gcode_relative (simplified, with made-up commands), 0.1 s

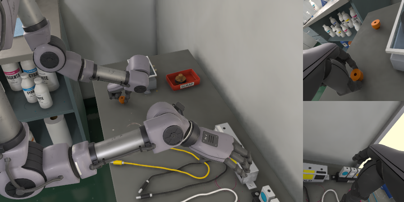R 494 -220 184, 30 -2 -95, 84 -47 27, 96, tips 15 -12 123, 26 105 124, 5 106 125, -16 106 122, -40 102 103. L 294 299 22, 0 0 -100, 78 -62 0, 12, tips 14 -27 125, 22 -65 126, 5 -44 74, -11 -40 65, -27 -38 59. Base. Camera 207 -662 838, 16 73 -66, 97 -26 -5

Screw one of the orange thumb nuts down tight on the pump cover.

T2 G91 G1 X0.0 Y0.0 Z7.1 A0.0 B0.0 C0.0 S0.0
T2 M100 (thumb) -0.2 -1.5 0.6
